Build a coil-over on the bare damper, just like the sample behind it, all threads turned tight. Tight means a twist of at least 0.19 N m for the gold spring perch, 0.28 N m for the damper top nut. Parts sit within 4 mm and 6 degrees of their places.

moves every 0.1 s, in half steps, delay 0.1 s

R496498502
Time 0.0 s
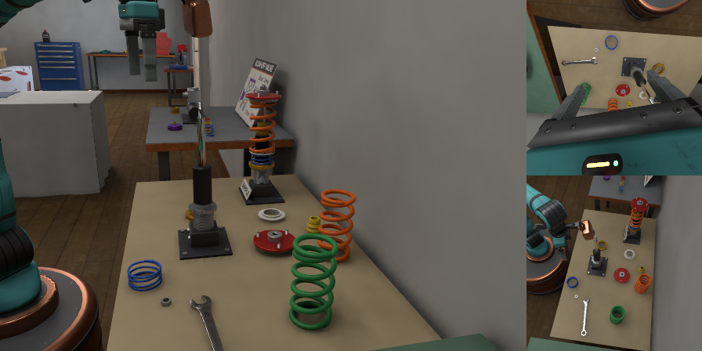C519 R445526452500600500451500587110

R495508514498498500500
R493526533496494502500
R490552561492490503500
R488572585489486507500
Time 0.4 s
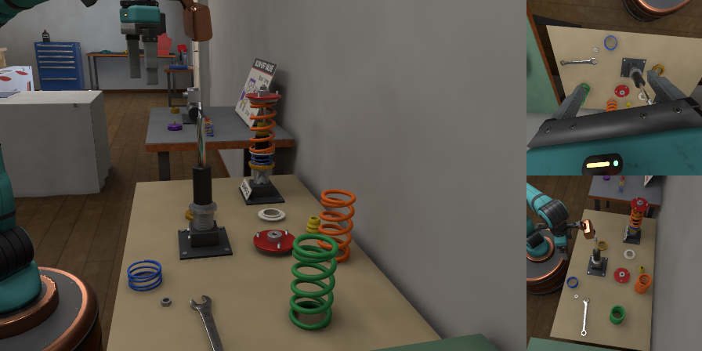C519 R445528455499600499449501586110

R486586601487484509500
R486592607485482509500
R486596609485482509500
R483596611487482509500
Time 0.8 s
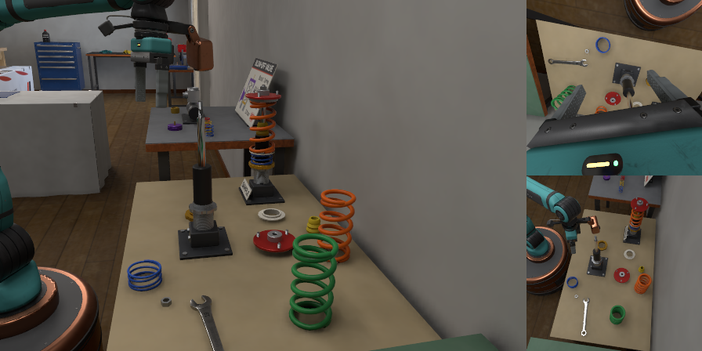C519 R443543472495599490441505581110

R488596609487482509500
R492598610487482509500
R498600606487482509500
R504602605489482511491
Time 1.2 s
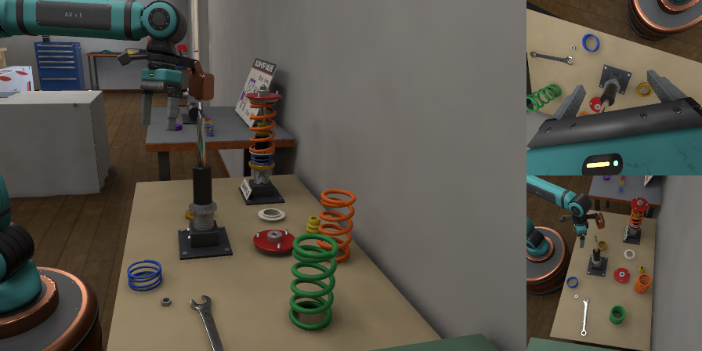C519 R442562492490597480432508572110

R511604599489482513500
R519606598489482513500
R525606593487482513500
R533608592487482513500
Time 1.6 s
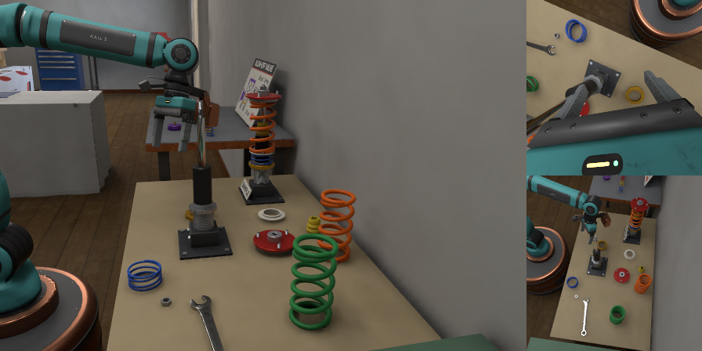C519 R444578507486595472425508565101

R538608586489482515500
R542608584489482515500
R543608578489482515500
R541604574491484513500
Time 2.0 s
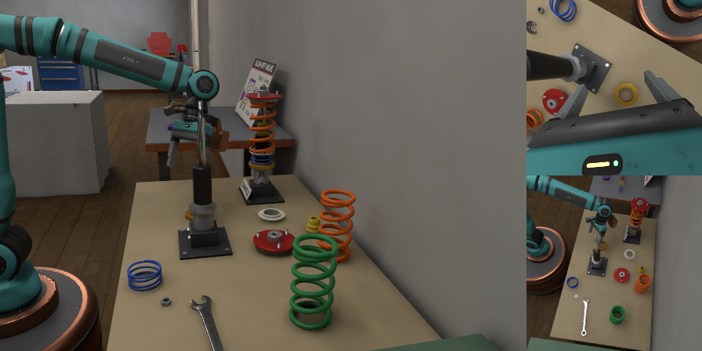C519 R451597522481591463417506556101

R532594559493486511500
R522584544495490508500
R512568525
R505552513
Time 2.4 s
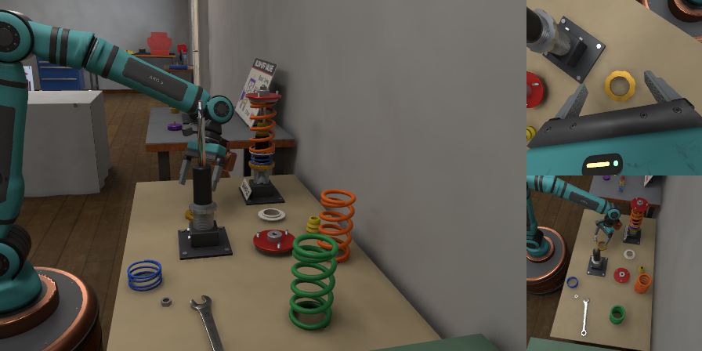C519 R457613531478588457413503549101

R502532504500500500500
hold
hold
hold
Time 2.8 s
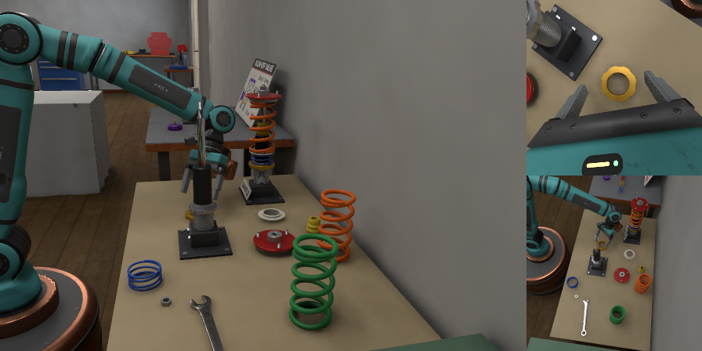C519 R457619532478587457413503549101

hold
hold
hold
R496494500
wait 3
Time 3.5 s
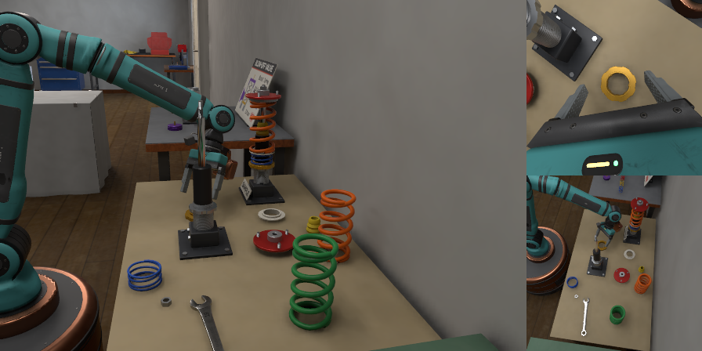C519 R457619532478587457413503549101

R498502500
R498524500
R498548500
R496562500
R496562500
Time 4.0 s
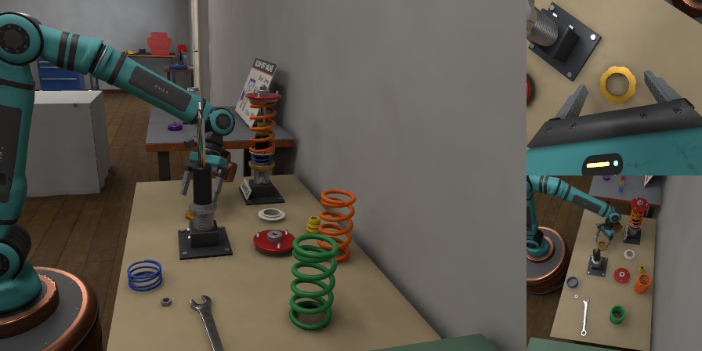C519 R457622532478587457413502549101

R496552498
R498542500
R498526500
R498512500
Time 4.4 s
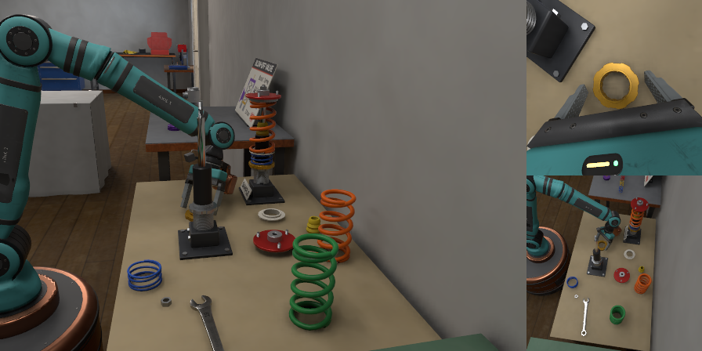C519 R457632532478587457413503549101

hold
R498498500500500500481
hold
hold
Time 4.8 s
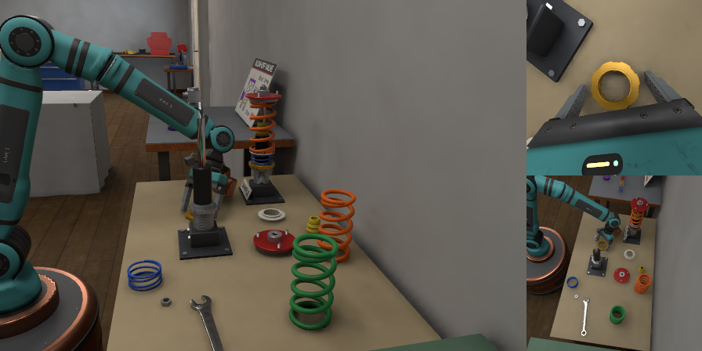C519 R457634532478587457413503549092

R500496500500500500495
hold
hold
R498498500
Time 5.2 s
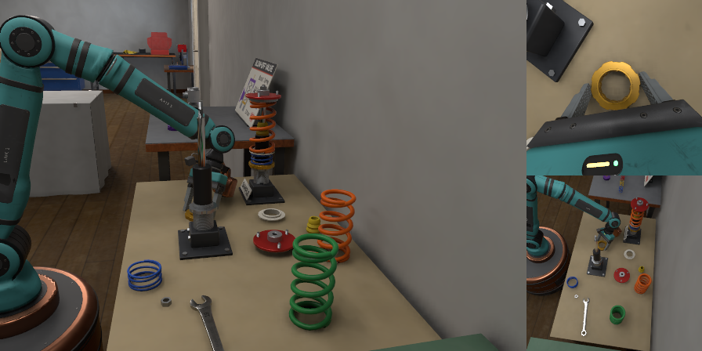C519 R457634532478587457413502549085

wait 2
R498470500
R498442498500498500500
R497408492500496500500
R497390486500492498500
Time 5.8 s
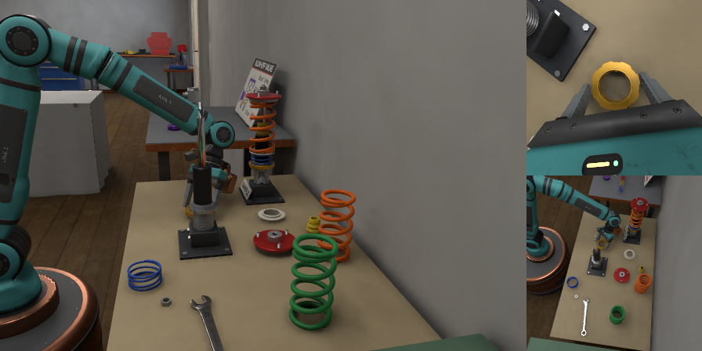C519 R457628532478587457413502548086

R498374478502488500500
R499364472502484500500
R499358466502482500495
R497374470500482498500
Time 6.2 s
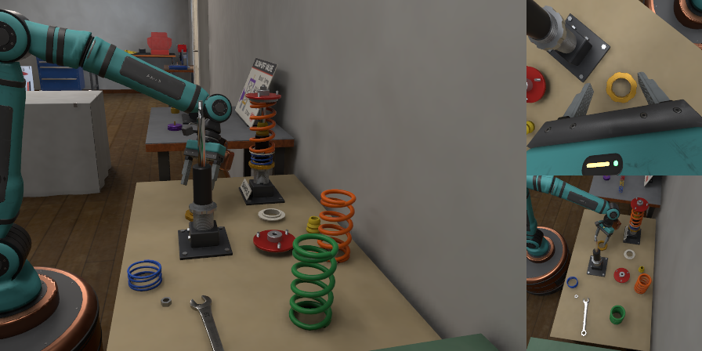C519 R457608528482588456409502542080

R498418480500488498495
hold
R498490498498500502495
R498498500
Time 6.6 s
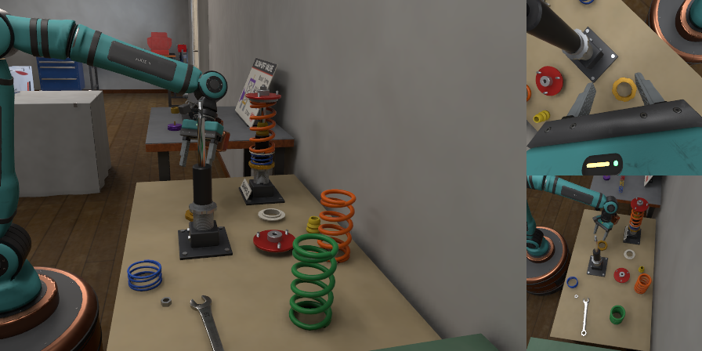C519 R457595525485588456407502536066

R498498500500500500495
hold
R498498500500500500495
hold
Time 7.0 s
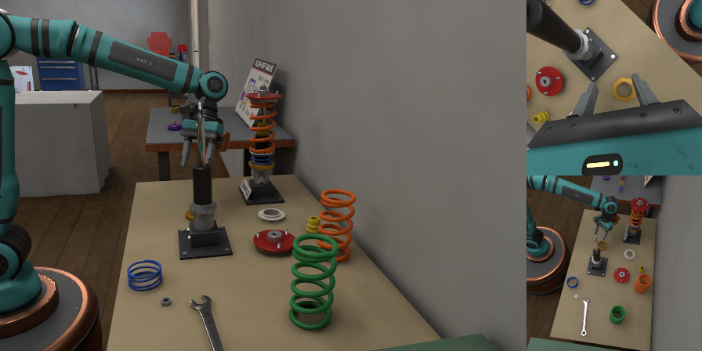C519 R457595525485588455407502536056

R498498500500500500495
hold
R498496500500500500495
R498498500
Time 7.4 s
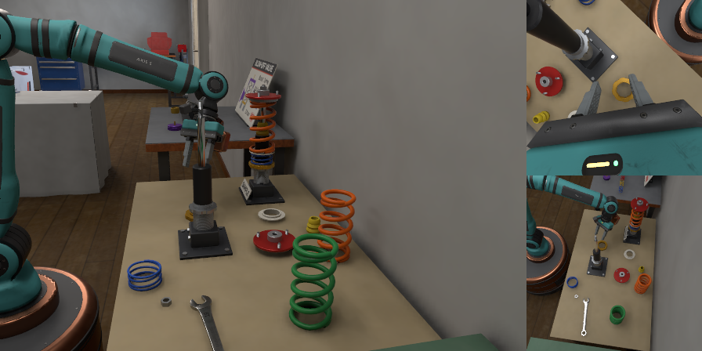C519 R457595525485588455407502536046

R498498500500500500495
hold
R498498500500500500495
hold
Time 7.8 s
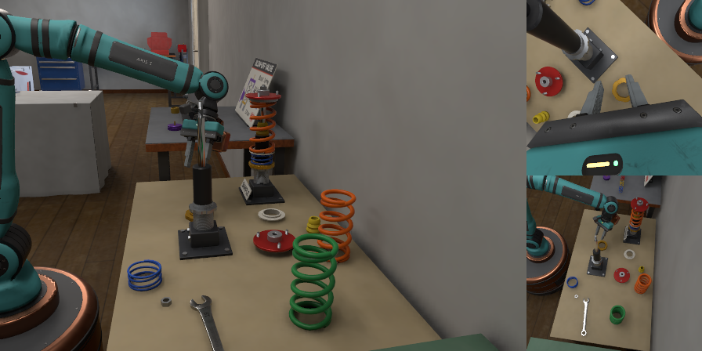C519 R457595525485588455407502536036

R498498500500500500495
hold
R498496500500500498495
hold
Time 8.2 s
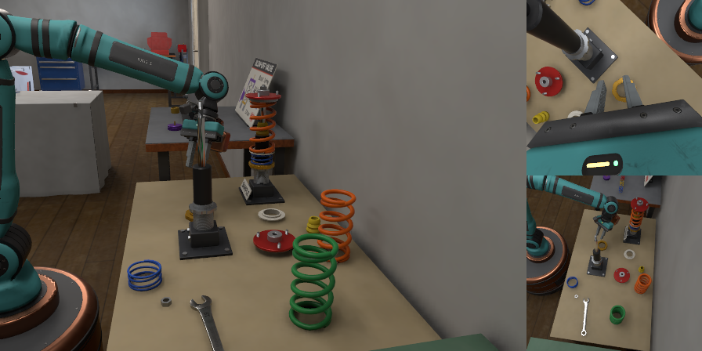C519 R457595525484588455407502536026

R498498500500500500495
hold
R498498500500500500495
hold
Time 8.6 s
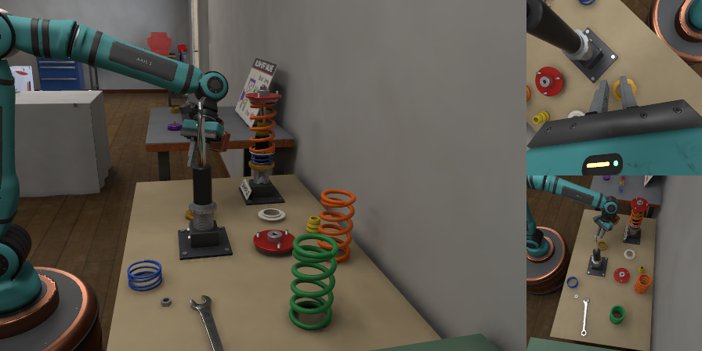C519 R457595525485588455407502536016

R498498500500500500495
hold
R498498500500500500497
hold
